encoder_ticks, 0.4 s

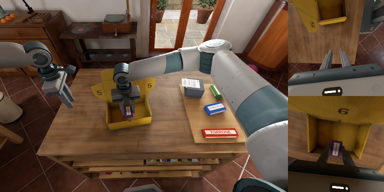R joints 85 14 -103 99 83 -77 84, 549 13 92, 0 0 -100, 4 -100 0, 44. L joints 108 47 -119 110 96 -71 -29, 570 281 191, 0 0 -100, -100 -4 0, 30. Torso joints 765. Base. Head -9 49. Camera 133 -10 687, 65 -10 -75, -15 -99 0
3011,2207,878,3171,2988,1173,3001,44,3273,2586,689,3298,3143,1243,1716,30,765,0,0,2048,1950,2603

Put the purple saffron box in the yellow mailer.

2951,2192,831,3120,2927,1227,2985,41,3273,2587,689,3299,3143,1243,1716,30,766,0,0,2048,1949,2602
